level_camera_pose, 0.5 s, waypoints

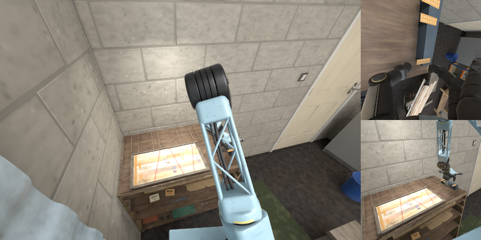R 351 780 670, 52 83 19, 79 -55 28, 46, tips 0 -36 176, 30 123 159, 0 34 178, -30 125 157. Base. Camera 885, 0 61 79, 100 0 0
R588695417552583519579445528046t500500500i500500500m500500500r500500500 B500500500

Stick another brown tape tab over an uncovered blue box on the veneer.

R591695418556581517578442523047i500502498
